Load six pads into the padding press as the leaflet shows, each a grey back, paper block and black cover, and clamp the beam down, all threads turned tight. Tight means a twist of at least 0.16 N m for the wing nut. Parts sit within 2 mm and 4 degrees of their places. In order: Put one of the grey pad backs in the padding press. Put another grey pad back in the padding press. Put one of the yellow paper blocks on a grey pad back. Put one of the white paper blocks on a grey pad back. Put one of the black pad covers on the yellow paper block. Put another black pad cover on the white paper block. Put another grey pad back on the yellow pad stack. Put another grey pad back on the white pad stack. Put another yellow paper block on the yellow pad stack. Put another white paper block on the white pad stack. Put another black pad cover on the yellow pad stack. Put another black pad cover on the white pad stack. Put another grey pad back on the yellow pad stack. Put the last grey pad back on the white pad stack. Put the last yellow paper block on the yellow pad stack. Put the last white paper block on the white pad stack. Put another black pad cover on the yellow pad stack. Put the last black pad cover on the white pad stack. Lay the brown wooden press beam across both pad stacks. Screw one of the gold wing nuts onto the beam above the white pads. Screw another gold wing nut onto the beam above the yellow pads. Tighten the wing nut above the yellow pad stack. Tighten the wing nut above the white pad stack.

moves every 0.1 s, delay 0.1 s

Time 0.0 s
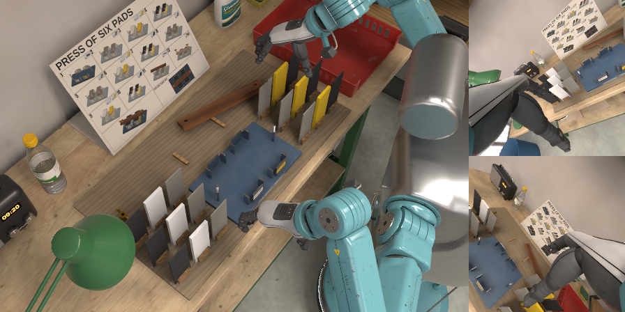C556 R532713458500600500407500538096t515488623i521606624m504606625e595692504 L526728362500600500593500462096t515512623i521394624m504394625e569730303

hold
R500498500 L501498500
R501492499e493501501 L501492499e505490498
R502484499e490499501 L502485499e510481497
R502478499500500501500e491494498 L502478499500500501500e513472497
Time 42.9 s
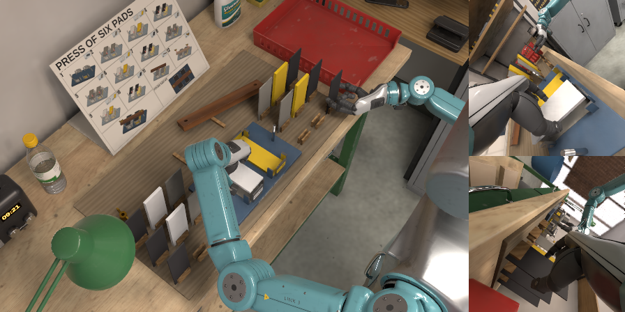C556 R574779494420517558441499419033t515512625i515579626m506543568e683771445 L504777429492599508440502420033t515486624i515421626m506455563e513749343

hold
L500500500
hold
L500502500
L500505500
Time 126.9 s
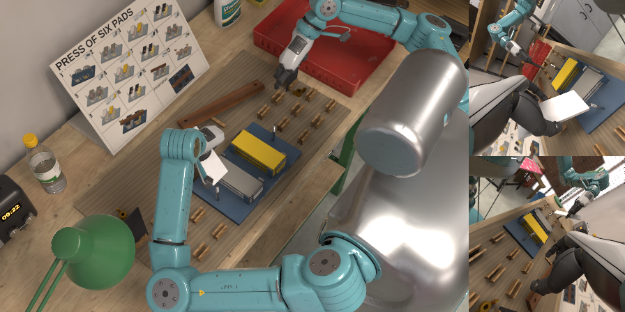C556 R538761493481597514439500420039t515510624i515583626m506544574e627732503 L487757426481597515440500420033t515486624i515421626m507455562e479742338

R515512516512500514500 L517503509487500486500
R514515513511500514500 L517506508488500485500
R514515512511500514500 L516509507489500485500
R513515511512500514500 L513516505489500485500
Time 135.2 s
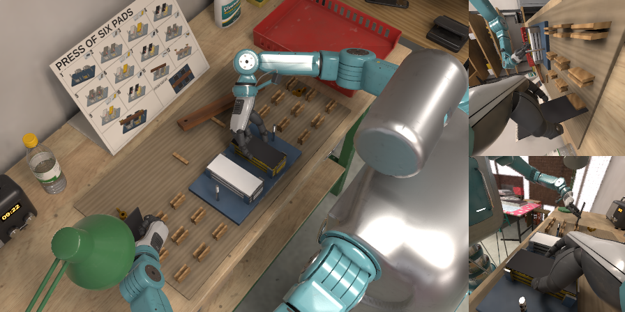C556 R519782450544582463439498421033t515513624i515580626m506544567e580744486 L448778386437559551438501421038t515489625i515417626m506457574e496735283

Rt500499500 Lt500496500i500505500
Rt500498500i500502500 Lt500499500i500502500
Rt500498500i500503500 Lt500496500i500504500m500500498
Rt500498500 Lm500500497
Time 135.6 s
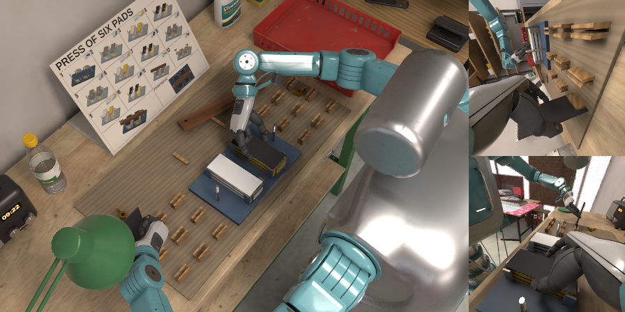C556 R519782450544582463439498421037t515511624i515582626m506544567e580744486 L448778386437559551438501421034t515488625i515421626m506457574e496735283

Rm500500503 Lt501495499i501505499m500500497
Rm500500505 Li501505499m500500497
Rm500500505 Lm500500497
Lt500495500m500500497
Rm500500502
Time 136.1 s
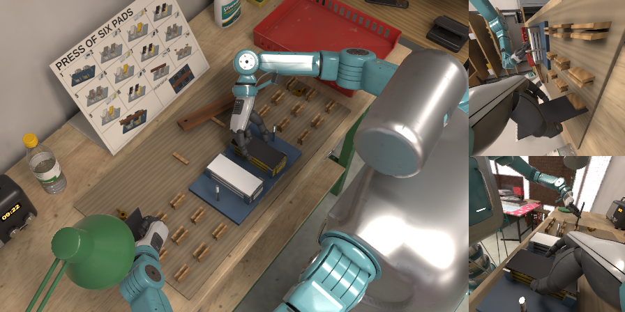C556 R519782450544582463439498421039t515510624i515584626m506544572e580744486 L448778386437559551438501421034t516487624i515421625m506457570e496734283

hold
Rm500500501
R500496500t500501500 L500497500
R500488500t500505500i500496500m500500499 L500490500
R499483502501503501500t500502500i500498500m500500501 L502481502
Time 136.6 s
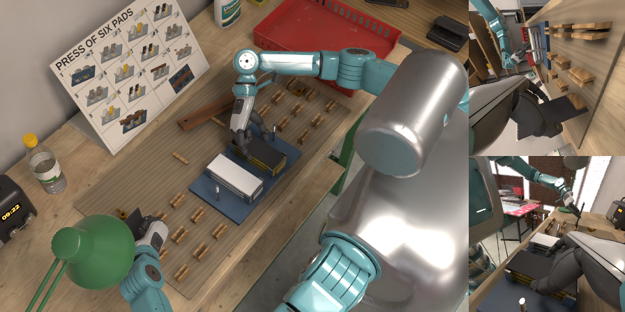C556 R519780450544582463439498421038t515510624i515583626m506544574e580744486 L448777386437559551438501421034t515487624i515421625m506457568e496734283

R498484507503509502500t500502500i500498500m500500501 L505473506
R497488511504514503500t500505500i500495500m500500498 L513472515498500498500
R496493512504517503500t500501500i500498500m500500499e522495514 L522477526497500497500
R495496512505518503500i500501500m500500501 L528481533497499496500
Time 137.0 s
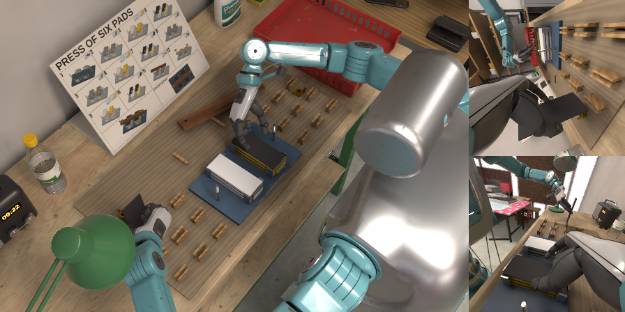C556 R517775453536585461428499431031t515515624i515579626m506544573e585742490 L451767390438560550438501421034t515487624i515421625m506457568e495731283

R495496513505518503500i500502500 L530482535497499496500
R495497513505518503500m500500501 L531483535496499496500
R495498513505518502500 L531484535495500495500
R494499514506518502500 L530485533494500492500
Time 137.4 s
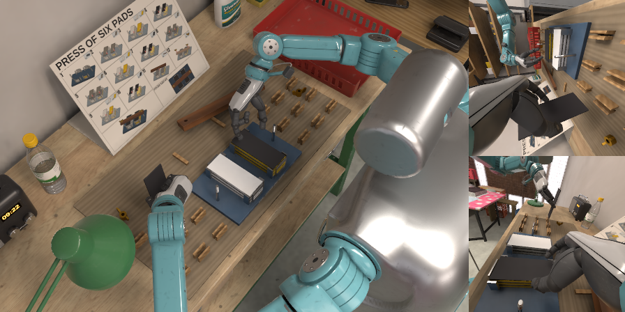C556 R514773458522589460412500452033t515514624i515580626m506544575e593740495 L464759405441566545439500421034t515487624i515421625m506457568e489739295

R494499515506517501500 L529488529491500489500
R494500515506517500500 L526492522489500487500
R493501515506518499500 L520497515489500486500
R492501515506518499500 L516500510489500486500
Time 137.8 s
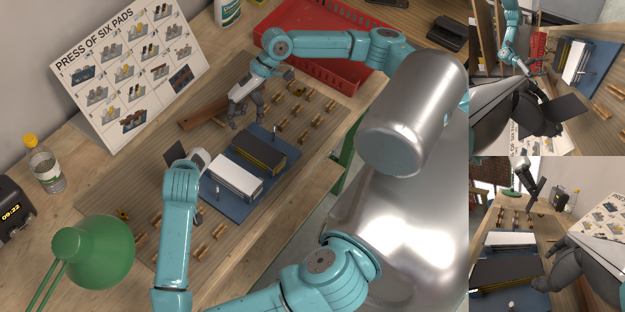C556 R511773464511592464403502476033t515514624i515580626m506544575e599739498 L475756417453581536439500420034t515487624i515421625m506457568e482743315

R492501515507518499500 L515501508488500486500
R493501516507518499500 L514500508488500486500
R493501515507517499500 L514501509488500486500
R492502515506517499500e498493502 L514501509488500486500
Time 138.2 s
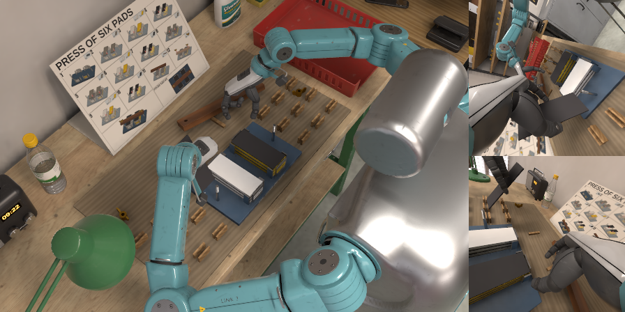C556 R507774471504596471400505503033t515514624i515580626m506544575e600737499 L482756420472593521440500420034t515487624i515421625m506457568e479742327

R492501514506517499500 L514501508488500486500
R492501515507518499500 L514501508489500485500
R492501515507518499500 L514502508489500485500
R492502515506518499500 L514502508488500486500
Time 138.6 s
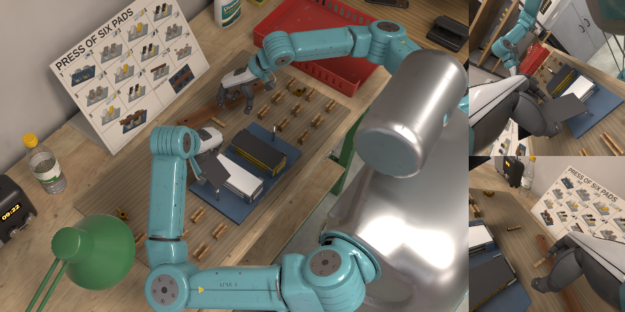C556 R503775477498598480404504529033t515514624i515580626m506544575e598734499 L489757423493600506439500420034t515487624i515421625m506457568e478740338

R492501515506518499500 L514502509488500486500
R492502515506518498500 L513504509489500486500
R492503515506517497500 L513508508489500486500
R492504515506517497500 L513515507489499486500
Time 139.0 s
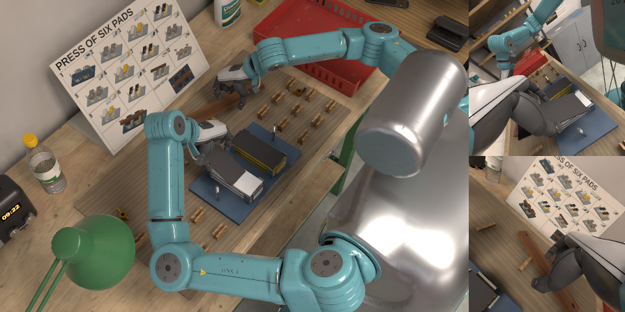C556 R499775484496599489415503553033t515514624i515580626m506544575e593734497 L495759426515598489439500420034t515487624i515421625m506457568e479740349

R492505515506518497500 L512524507489499486500
R491507514505518496500 L511532506489500486500
R491507514504517495500 L510536505490500486500
R492506513504516495500 L508532504491499488500
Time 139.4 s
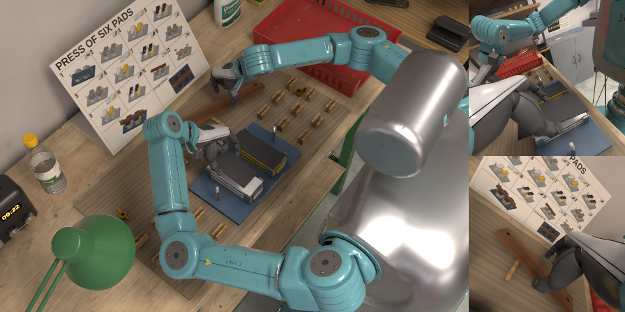C556 R496778490500600497432502573033t515514624i515580626m506544575e585734493 L501769429536590474440501420034t515487624i515421625m506457568e483744356

R494505511504514496500 L506523503494499492500
R496503507503509498500 L504513502497500496500
L502506500499500498500
hold
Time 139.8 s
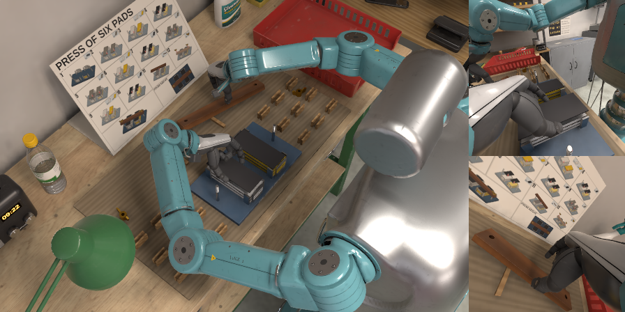C556 R493780495504600501445502584033t515514624i515580626m506544575e578733488 L504778430546583468441502420034t515487624i515421625m506457568e487748361

R500501500500500500500
hold
hold
R501503500500499501500 L499502501499500501500
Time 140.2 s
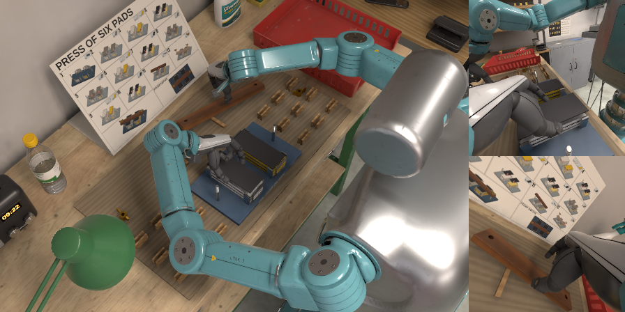C556 R493780495504600501445501584033t515514624i515580626m506544575e577734488 L504778430546583468441502419034t515487624i515421625m506457568e487749361

R501508499499498501500 L499505501499501501500
R501514499499498502500e506504502 L500507501
R501517498499497503500 L500507501
R501518498 L500506500t500496500i500504500m500499499
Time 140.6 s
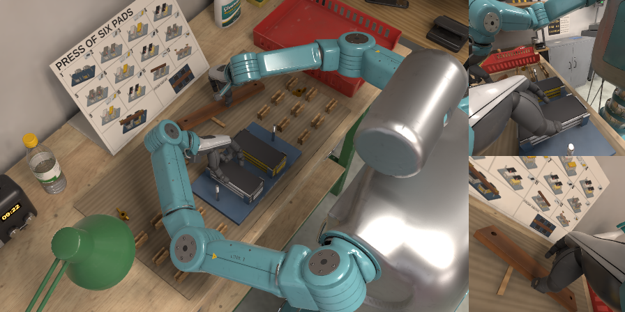C556 R494784494502600500443501582033t515514624i515580626m506544575e579735489 L503780430545583467440501420028t516484624i516425625m506457568e488749362

R501518500 L500506500t500496500i500504500
R499515501
R499511500
R500506500 Lt499495499
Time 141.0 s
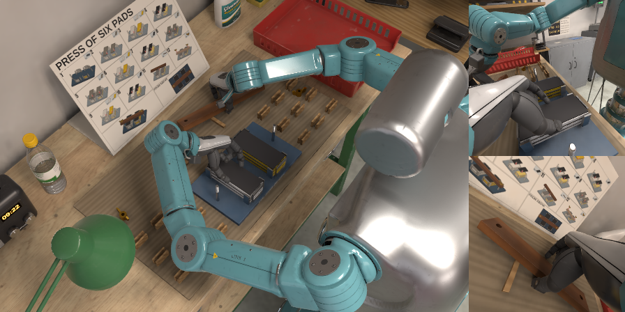C556 R494791494501600500442501582033t515514624i515580626m506544575e580738488 L504780430545583468440502420028t517484625i516426625m506456567e488749362

Li499504500
hold
Rt500503500i500497500
Rt500505500i500495500 Lt498499500i499500500m500501502
Rt500505500i500495500 Lt498504500i499494500m500501505
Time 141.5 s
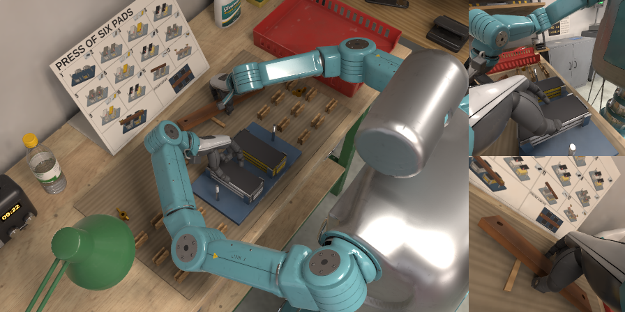C556 R494792494501600500442501582031t515515624i515579626m506544575e580739488 L504780430546583468440502420026t517482624i516427625m506456567e488749362

Rt500504500i500494500 Lt498507500i499490500m500500506
Rt500504500i500494500 Lt498508500i499489500m500500505
Rt500504500i500499500 Li498489500
Rt500501500i500497500 Li499493500
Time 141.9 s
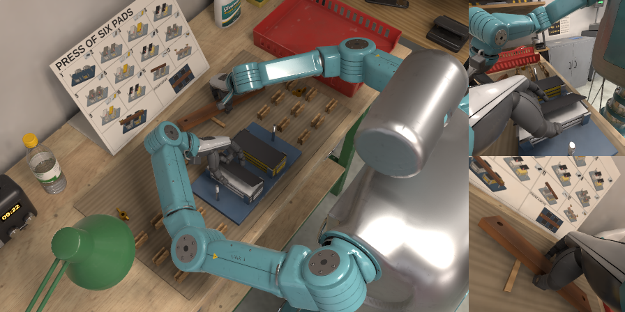C556 R494792494501600500442501582024t515519625i515574626m506544574e580739488 L503781430545583467440501420038t515489624i516417625m506457573e488749362

Rt500504499i501493499m500500498 Li500499500
Rm500500497 Li500502500
Rt500505499i501492498m500500497 Lt500499500
Ri500493499m500500497
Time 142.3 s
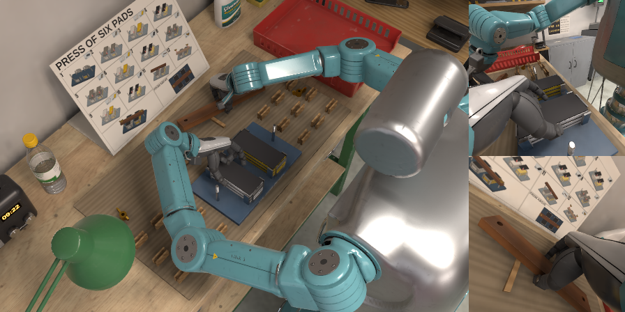C556 R494792494501600500442501582023t515520624i515572626m506544572e580739488 L503782430545583467440501420040t515491624i515415625m506457574e488749362

Rt500506499i500494499m500500497
Rm500500497
hold
Rt500509499i501490498m500500498 L500496500t500495500i500506500
Rt501514498i502486497m500500497 L500489500t500489500i500512500
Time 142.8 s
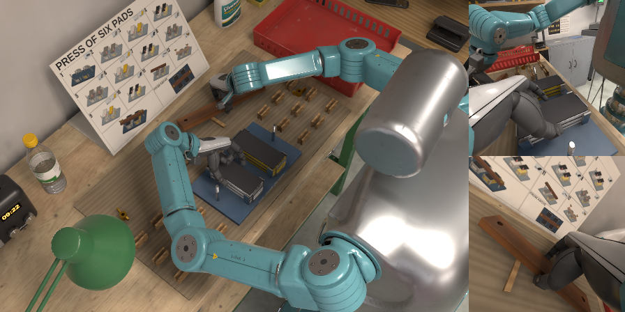C556 R494792494501600500442501582023t515520624i515572626m506544568e580739488 L503782430545583467440501420039t515490624i515416625m506457574e488749362

R500495500i502486497 L493483497501499502500t500489500i500512500
R500487499t501514497m500500497 L481480493504498505500t500490500i500510500
R502476492500498500500m500501498 L469483488506498507500t500497500i500504500
R506468478500496500500m500501498 L459491484507498509500t500498500i500503500
